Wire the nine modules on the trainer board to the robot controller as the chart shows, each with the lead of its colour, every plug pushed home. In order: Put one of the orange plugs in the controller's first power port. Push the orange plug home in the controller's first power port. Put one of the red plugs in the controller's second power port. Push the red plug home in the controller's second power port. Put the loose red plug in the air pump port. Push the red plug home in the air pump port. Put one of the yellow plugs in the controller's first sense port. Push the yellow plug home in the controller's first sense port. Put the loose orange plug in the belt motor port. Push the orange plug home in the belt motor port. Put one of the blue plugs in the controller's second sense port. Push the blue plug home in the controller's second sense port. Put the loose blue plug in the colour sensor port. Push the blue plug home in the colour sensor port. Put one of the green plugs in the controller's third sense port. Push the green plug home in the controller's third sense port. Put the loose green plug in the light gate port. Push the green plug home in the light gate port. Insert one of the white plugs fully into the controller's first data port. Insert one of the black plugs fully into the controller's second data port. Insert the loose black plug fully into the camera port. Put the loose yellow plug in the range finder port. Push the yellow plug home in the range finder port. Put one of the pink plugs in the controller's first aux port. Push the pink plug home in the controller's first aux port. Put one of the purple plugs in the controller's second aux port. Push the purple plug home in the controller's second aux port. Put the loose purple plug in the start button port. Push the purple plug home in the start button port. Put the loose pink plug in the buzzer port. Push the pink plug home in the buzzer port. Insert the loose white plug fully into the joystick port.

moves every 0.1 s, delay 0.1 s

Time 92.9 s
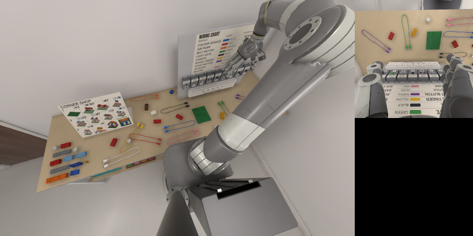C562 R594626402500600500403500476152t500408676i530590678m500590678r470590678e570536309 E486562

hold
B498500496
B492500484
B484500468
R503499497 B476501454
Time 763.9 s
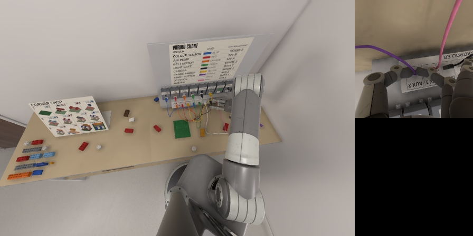C562 R597714402473563573404479482005t500486655i530622659m500514660r470621661e566588329 E533562

Ri500492506r500494505
R499500502i500491506m500494497r500494505
Rt500501501i500495504m500496498r500496503
Rm500497499r500498501
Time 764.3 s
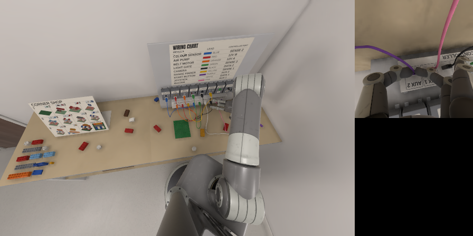C562 R597713402472563573404479482004t500485656i530610669m500512659r470612667e567587329 E533562

Rt500500501i500504497m500498499r500501499
Ri500505496r500504497
Rt500499502i500506495m500499500r500508494
R499499501t500498502i500505496m500500499r500509493
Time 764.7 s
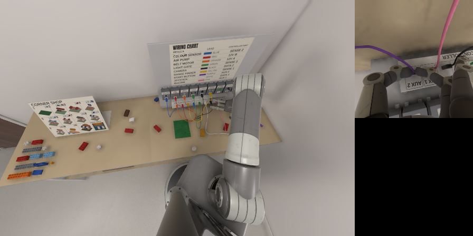C562 R597713402472563573404479482004t500485656i530611668m500512660r470610669e567587329 E533562

R499497499t500494502i500505496m500505500r500509493
R500493494t500490502i500512490m500510501
R502488485t500489502i500510492m500511501
R505480475t500492500r500505496
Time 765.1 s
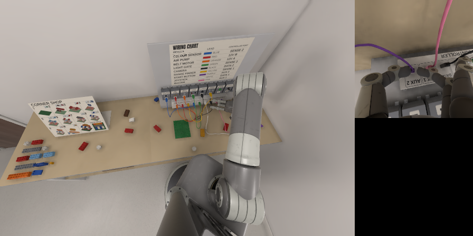C562 R597711399472563573404479482017t500479658i530615665m500519660r470618663e567585328 E533562

R506473466t500496500i500504496m500504500r500505496
R506467460i500505496r500505495e503466484
R506464456e502465482
R508463456500500501500r500504496e503465479
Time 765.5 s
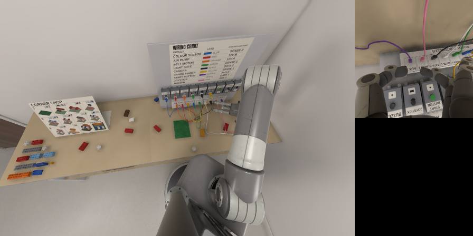C562 R599699384473563573404480482028t500473658i530619662m500524660r470621660e568573323 E533562

R509465457500501501500i500505496e503466477
R511470463499505500500r500505496e500470479
R515478472499511500500r500505496e496475483
R519488483499519500500r500503497
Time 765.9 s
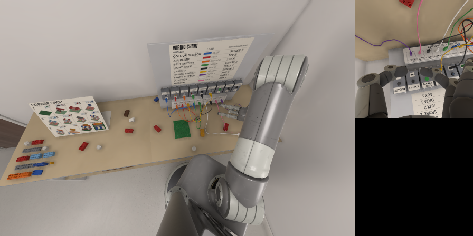C562 R604685367478563574403480489028t500473658i530624658m500524660r470623658e568558313 E533562

R524497493498525500500
R528502499497529499500
R529505501497532499500r500503497
R529506502497533499500e470502506
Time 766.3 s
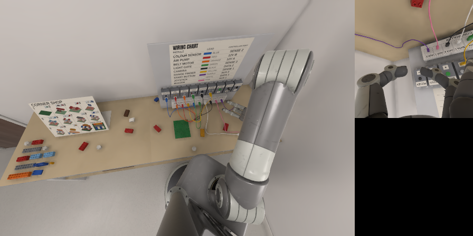C562 R616684364508566575406480527028t500473658i530625657m500525660r470622660e563552310 E533562

R529506502497533499500e466506509
R528506502496533500500r500504496e466509510
R529505502497533500500e466513511
R529505502497533500500
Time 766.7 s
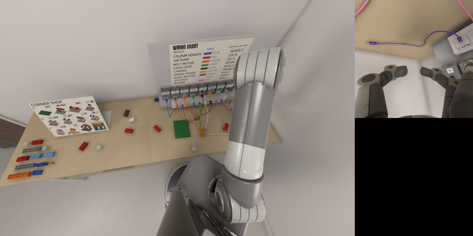C562 R630686364541569559430482569028t500473658i530625657m500525660r470622660e551554312 E533562

R528506503497533500500r500503497
R528506503497533501500
R528506504497533501500
R528505504498533501500
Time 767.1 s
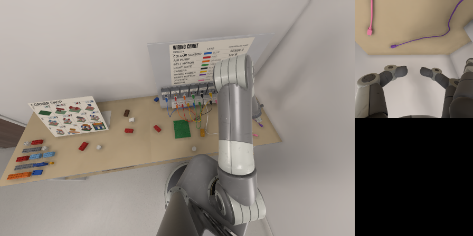C562 R643689364562572530472484595028t500473658i530625657m500525660r470621660e540563318 E533562

R528505503498532501500r500503497
R528505503498531502500
R528506503499530502500
R527508503499529502500r500503497e529538515
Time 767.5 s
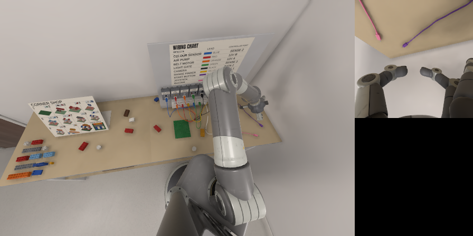C562 R656691364566575496521487597028t500473658i530625657m500525660r470620661e538581327 E533562

R525512501499525502500e537533511
R523516498500520501500r500503497
R518520495500514501500r500503497
R512520496500507501500r500503497
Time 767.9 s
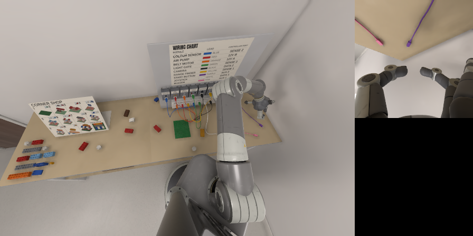C562 R666697363559576473553488584028t500473658i530625657m500525660r470618663e551597333 E533562

R507516497500502500500r500503497
R503510498
R501504499
hold
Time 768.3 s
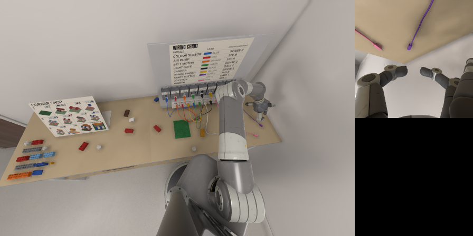C562 R669703362558576470557489581028t500473658i530625657m500525660r470616665e557604334 E533562

Rr500506495
hold
R500502500t500501500m500498499r500509493
R501507499t500504498i500497502m500493497r500505495
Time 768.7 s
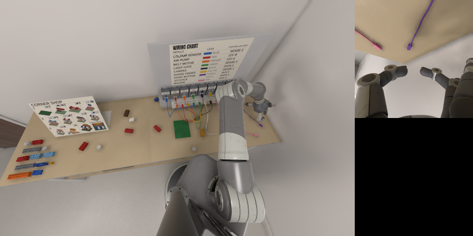C562 R669703362558576471557489582028t500473658i530625657m500525660r470618663e557604334 E533562

R503514497t500501499i500499500m500498499r500505495
R506524495500499500500t500505498i500497503m500493497r500499501
R507532494t500499501i500502498m500500501r500502498
R509537493500499500500t500503500i500497502m500495499r500497503
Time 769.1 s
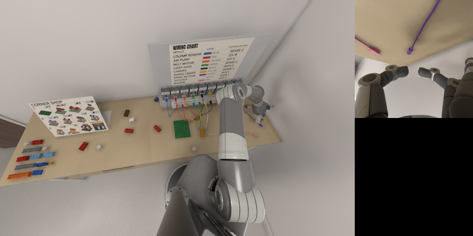C562 R671711361558576471556489582019t500477656i530623658m500519658r470623659e559608334 E533562

R510536492501498500500t500499501i500501499m500504502r500502498
R510530492i500503497
R508522493i500503497
R506513495500499500500i500505496
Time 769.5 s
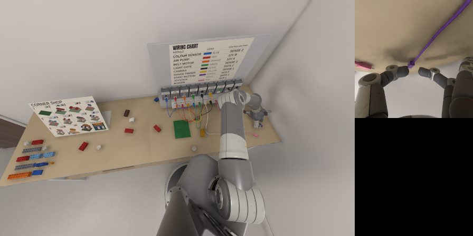C562 R675726358558576472555488583022t500476658i530620661m500521659r470624657e564618334 E533562

R505507497i500505496
R503504499i500506495
R501503499i500504496
hold
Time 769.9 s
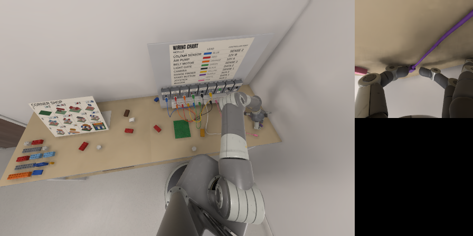C562 R677729357559576472554488583023t500476657i530624658m500522660r470624657e566621333 E533562

Rt500499501
Rt500499502i500502498
hold
Rt500504501m500496500
hold
Rt500504501m500496501
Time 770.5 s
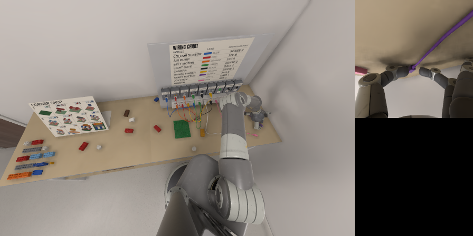C562 R677729357559576472554488583021t500477657i530622659m500521660r470624657e566621333 E533562

Rt500503501m500496501
Rt500503501m500495500
Rm500494500
Rt500500501m500499499
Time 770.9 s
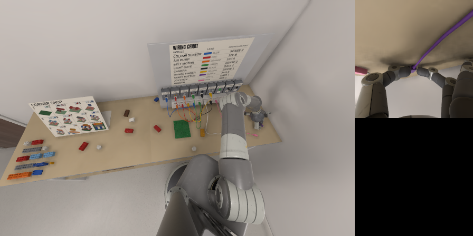C562 R677729356559576472554488583012t500481658i530622659m500516661r470624657e566621333 E533562

Rt500503497i500501499m500492495r500498502
Rt500510494i500498502m500483489r500494505
Rt500515490i500494505m500475483r500493506
Ri500491507m500477486r500492506
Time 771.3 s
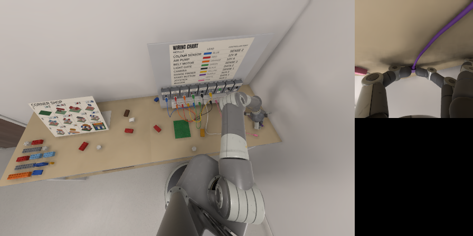C562 R677729357559576473554488583007t500482657i530622659m500513658r470622659e566621333 E533562

Rt500516491i500490508m500476486r500492506
Ri500492506r500492506
Rt500517490i500492506r500492505
Ri500490508r500492505
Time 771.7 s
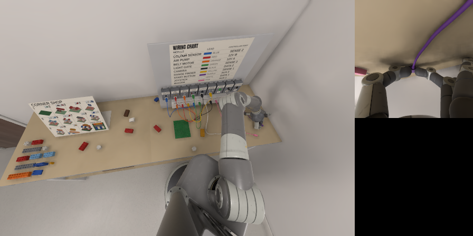C562 R677729357559576473554487583006t500482657i530619662m500512659r470613666e566621333 E533562

Rm500476484r500492505
Rr500492505
R500500497r500492504
R500496497
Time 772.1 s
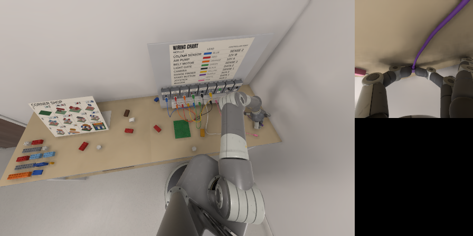C562 R677729357559576474554486583006t500483658i530617664m500512659r470603673e566620333 E533562

R499492498i500492506r500495502
R499488499
R500484500t500516489m500477485r500497501
R501482500t500513492i500497502m500482490r500496502
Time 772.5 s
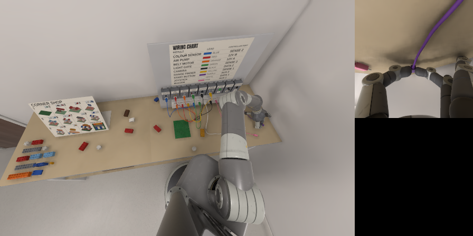C562 R677725356559576473554488583006t500483658i530609670m500512659r470596675e565618333 E533562

R501483500t500509494i500496502m500487493r500494503
R500487500t500507495i500498501m500490495r500497502
Rr500499500
Ri500498501r500502499
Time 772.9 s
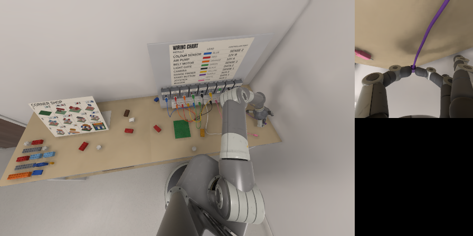C562 R677718357559576473554488583006t500483658i530605672m500512659r470591678e564612333 E533562

R500500499
Rt500509496m500488495r500503499
Ri500510493r500512494
Ri500514490m500488494r500516491
